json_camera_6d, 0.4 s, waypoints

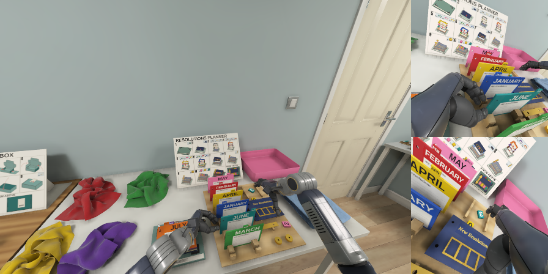R 285 300 649, 0 91 41, -21 -40 89, 96, tips 15 -36 106, 21 130 107, 4 130 108, -12 131 105, -30 123 86. L 39 345 542, 81 43 39, 21 40 -89, 11, tips 15 -34 125, 23 -60 125, 7 -60 126, -10 -41 66, -21 -38 59. Base. Head -12 24. Camera 615, 0 -91 -41
{"right": {"position": [0.285, 0.300, 0.649], "rotation": [-0.978, 0.083, -0.191, -0.208, -0.399, 0.893], "gripper": 0.096, "thumb": [0.015, -0.036, 0.106], "index": [0.021, 0.130, 0.107], "middle": [0.004, 0.130, 0.108], "ring": [-0.012, 0.131, 0.105], "little": [-0.030, 0.123, 0.086]}, "left": {"position": [0.039, 0.345, 0.542], "rotation": [0.542, -0.806, -0.236, 0.210, 0.402, -0.891], "gripper": 0.011, "thumb": [0.015, -0.034, 0.125], "index": [0.023, -0.060, 0.125], "middle": [0.007, -0.060, 0.126], "ring": [-0.010, -0.041, 0.066], "little": [-0.021, -0.038, 0.059]}, "base": [0.000, 0.000, 0.000], "head": [-0.210, 0.420]}

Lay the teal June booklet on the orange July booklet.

{"right": {"position": [0.285, 0.300, 0.649], "rotation": [-0.978, 0.082, -0.191, -0.208, -0.399, 0.893], "gripper": 0.096, "thumb": [0.015, -0.037, 0.106], "index": [0.021, 0.130, 0.107], "middle": [0.004, 0.130, 0.108], "ring": [-0.012, 0.131, 0.105], "little": [-0.030, 0.125, 0.083]}, "left": {"position": [0.062, 0.354, 0.552], "rotation": [0.542, -0.806, -0.236, 0.210, 0.402, -0.891], "gripper": 0.012, "thumb": [0.014, -0.034, 0.125], "index": [0.023, -0.060, 0.125], "middle": [0.007, -0.060, 0.126], "ring": [-0.010, -0.041, 0.065], "little": [-0.021, -0.039, 0.059]}, "base": [0.000, 0.000, 0.000], "head": [-0.210, 0.418]}
